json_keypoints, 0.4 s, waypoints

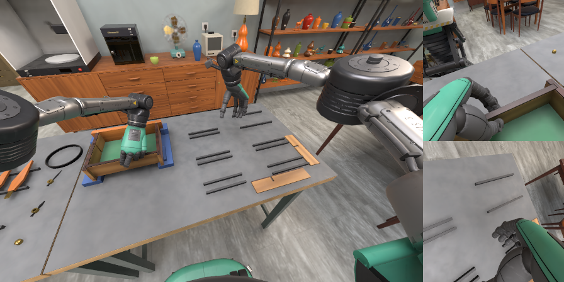R 612 -185 159, -31 25 -92, 51 -77 -38, 81, tips 15 -1 124, 21 95 125, 4 95 125, -12 96 122, -28 95 107. L 499 230 78, 0 43 -90, 100 8 4, 10, tips 16 -34 124, 22 -59 125, 9 -59 125, -10 -44 55, -21 -37 57. Base. Head -10 40. Camera 118 -15 508, 70 -14 -70, -18 -98 1
{"right": {"points": [649.0, -214.6, 268.9, 586.1, -146.1, 177.8, 637.5, -224.3, 139.6], "thumb": [15.0, -1.1, 124.3], "index": [20.8, 94.6, 125.1], "middle": [3.6, 95.3, 125.0], "ring": [-12.3, 95.5, 121.7], "little": [-28.1, 95.0, 107.0]}, "left": {"points": [499.1, 178.0, 186.3, 514.3, 230.8, 78.5, 484.5, 228.3, 77.3], "thumb": [15.7, -34.1, 124.4], "index": [21.8, -59.0, 125.4], "middle": [9.4, -59.1, 125.3], "ring": [-10.1, -43.7, 55.3], "little": [-20.7, -37.5, 56.9]}, "base": [0.0, 0.0, 0.000], "head": [-0.178, 0.699]}

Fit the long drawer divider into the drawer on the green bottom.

{"right": {"points": [648.6, -214.4, 269.4, 585.9, -146.0, 177.9, 637.3, -224.8, 140.0], "thumb": [15.0, -2.0, 124.3], "middle": [3.6, 96.7, 125.8], "ring": [-13.0, 95.8, 121.7], "little": [-28.2, 96.0, 106.6]}, "left": {"points": [497.8, 177.3, 186.1, 522.0, 231.3, 79.2, 476.4, 227.8, 77.0], "thumb": [14.7, -26.4, 124.4], "index": [23.4, -67.2, 125.3], "middle": [8.4, -67.1, 125.2], "ring": [-10.0, -41.9, 62.2], "little": [-20.5, -38.4, 59.2]}, "base": [0.0, -0.1, 0.000]}
